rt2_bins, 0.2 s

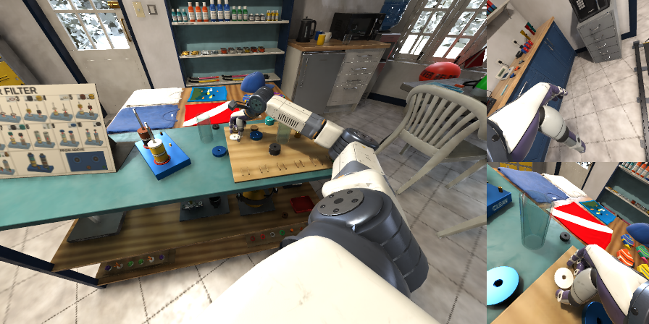R 586 -447 24, 5 22 -97, 97 -24 0, 36, tips 15 11 124, 15 82 126, 7 43 74, -10 40 66, -21 39 60. L 100 731 205, 0 0 -100, 12 -99 0, 96, tips 15 12 123, 21 -106 124, 4 -106 125, -13 -107 122, -28 -104 102. Base. Head -43 44. Camera 110 -56 446, 53 -49 -69, -68 -73 0

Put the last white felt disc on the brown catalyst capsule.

0 128 128 127 128 128 128 159 128 128 128 128 128 128 128 128 128 128 128 128 128 128 128 128 128 128 128 128 128 0 128 128 128 128 128 128 128 128 128 128 128 128 128 128 128 128 128 128 128 128
